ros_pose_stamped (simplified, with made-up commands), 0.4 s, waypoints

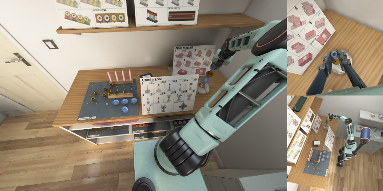R 557 -498 249, 41 -40 -82, -68 -73 1, 20. Base. Head -7 53. Camera -6 126 713, 60 -7 -80, -11 -99 0
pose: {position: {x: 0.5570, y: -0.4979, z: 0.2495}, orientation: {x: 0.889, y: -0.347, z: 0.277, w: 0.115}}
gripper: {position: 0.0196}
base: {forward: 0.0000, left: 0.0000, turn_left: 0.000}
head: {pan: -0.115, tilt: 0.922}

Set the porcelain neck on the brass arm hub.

pose: {position: {x: 0.5568, y: -0.4979, z: 0.2198}, orientation: {x: 0.888, y: -0.347, z: 0.278, w: 0.116}}
gripper: {position: 0.0347}
base: {forward: 0.0000, left: -0.0002, turn_left: 0.000}
